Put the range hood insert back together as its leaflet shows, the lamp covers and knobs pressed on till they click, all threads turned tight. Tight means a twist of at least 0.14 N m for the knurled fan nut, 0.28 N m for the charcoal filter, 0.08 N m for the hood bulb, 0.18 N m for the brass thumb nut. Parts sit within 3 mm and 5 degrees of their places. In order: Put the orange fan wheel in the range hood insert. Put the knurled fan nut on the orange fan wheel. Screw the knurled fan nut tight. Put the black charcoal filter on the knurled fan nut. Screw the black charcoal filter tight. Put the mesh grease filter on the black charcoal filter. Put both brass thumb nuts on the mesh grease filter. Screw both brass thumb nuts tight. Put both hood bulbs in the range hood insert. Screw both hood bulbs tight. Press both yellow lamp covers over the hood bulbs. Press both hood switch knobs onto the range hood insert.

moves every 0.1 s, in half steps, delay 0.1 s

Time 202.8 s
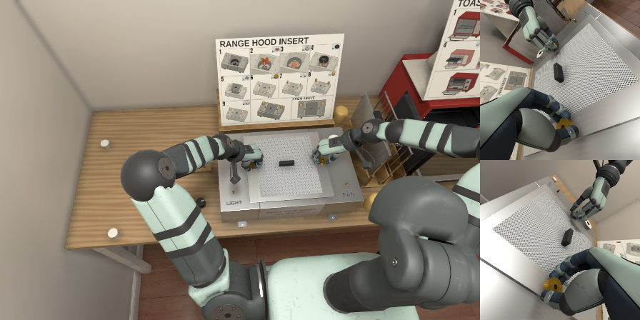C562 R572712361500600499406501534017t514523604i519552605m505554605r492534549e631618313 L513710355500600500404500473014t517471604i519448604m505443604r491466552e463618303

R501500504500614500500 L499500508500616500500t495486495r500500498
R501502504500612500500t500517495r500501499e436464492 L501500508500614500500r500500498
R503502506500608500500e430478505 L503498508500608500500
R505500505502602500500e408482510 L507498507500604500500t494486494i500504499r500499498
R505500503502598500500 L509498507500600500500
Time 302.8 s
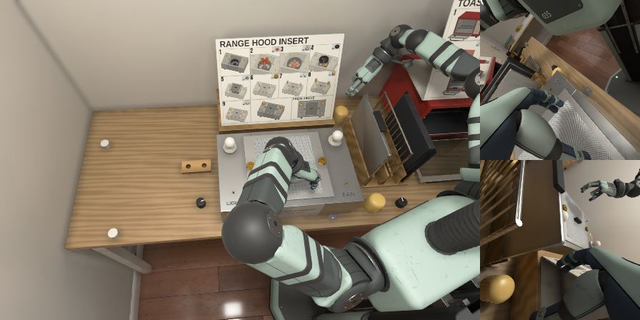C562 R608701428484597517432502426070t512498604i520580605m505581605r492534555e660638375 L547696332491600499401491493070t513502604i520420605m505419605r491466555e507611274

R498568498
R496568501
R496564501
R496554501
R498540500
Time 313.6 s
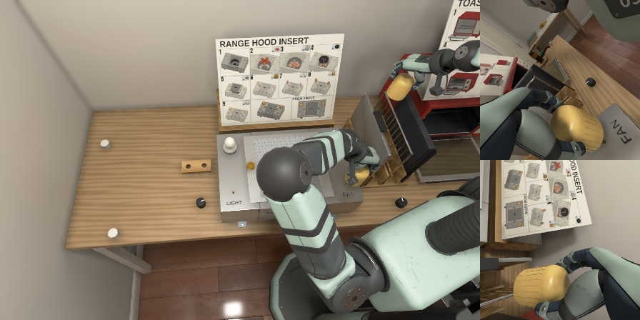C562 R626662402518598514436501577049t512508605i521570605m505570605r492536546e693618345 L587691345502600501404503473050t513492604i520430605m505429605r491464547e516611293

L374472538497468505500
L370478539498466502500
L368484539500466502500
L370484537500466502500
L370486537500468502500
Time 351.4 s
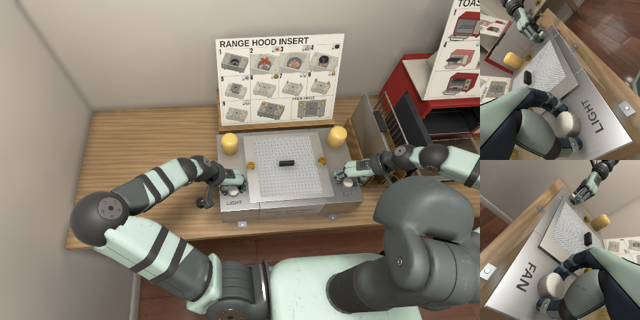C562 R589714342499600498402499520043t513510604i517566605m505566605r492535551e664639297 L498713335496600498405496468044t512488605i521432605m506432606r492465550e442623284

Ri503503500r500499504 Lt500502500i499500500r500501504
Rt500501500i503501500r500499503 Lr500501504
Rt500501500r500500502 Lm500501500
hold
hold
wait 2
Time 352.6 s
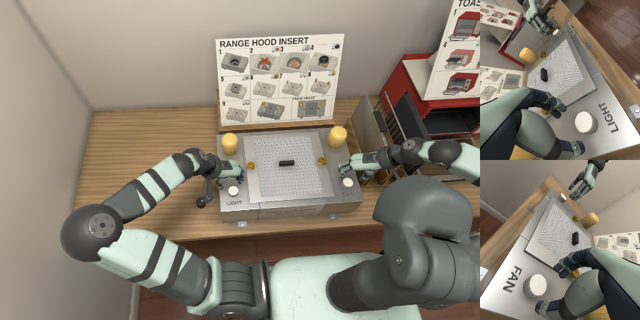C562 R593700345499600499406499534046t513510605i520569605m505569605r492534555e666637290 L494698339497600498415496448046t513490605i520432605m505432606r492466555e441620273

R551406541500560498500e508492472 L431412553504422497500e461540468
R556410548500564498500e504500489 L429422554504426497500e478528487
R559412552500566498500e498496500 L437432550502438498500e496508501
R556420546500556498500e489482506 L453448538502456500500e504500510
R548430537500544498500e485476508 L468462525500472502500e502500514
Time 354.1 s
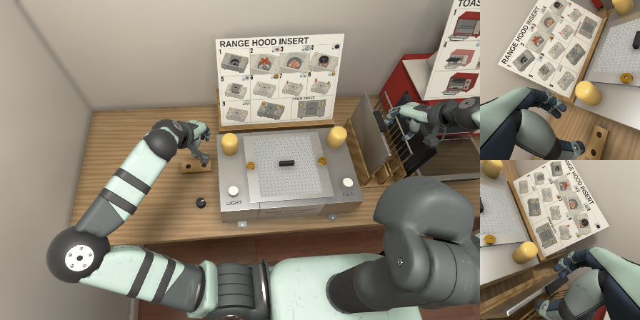C562 R613668362500600500453500588046t513510605i520569605m505569605r492534555e664631288 L475676354500600500464500407046t513490605i520432605m505432606r492466555e436625270

hold
hold
hold
hold
hold
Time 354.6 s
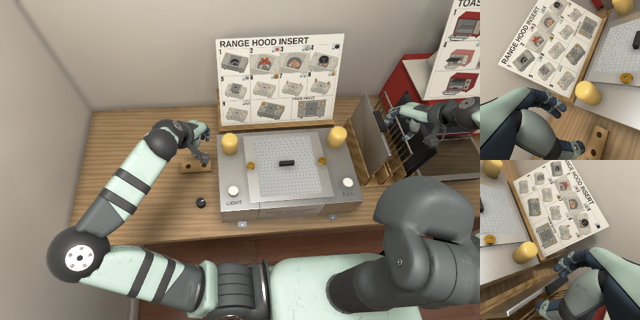C562 R613668362500600500453500588046t513510605i520569605m505569605r492534555e664631288 L475676354500600500464500407046t513490605i520432605m505432606r492466555e436625270

done
